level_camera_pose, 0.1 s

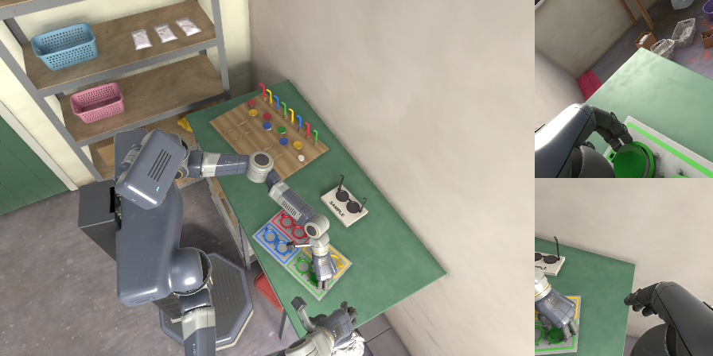R 162 966 196, -9 92 38, 95 -3 32, 96, tips 15 -12 123, 21 106 124, 4 106 125, -13 107 122, -28 104 102. L 187 1244 379, 0 100 0, -29 0 96, 42, tips 15 -17 125, 24 -74 125, 6 -74 125, -10 -40 63, -21 -39 57. Base. Camera 1274, 0 83 55, 100 0 0
R541742299491592538595497532096t500500500i500500500m500500500r500500500l500500500 L547811345500600500471500596042t500500500i500500500m500500500r500500500l500500500 B500500500

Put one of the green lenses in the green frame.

L547811345500600500471500596044t500501500i500499500m500499500
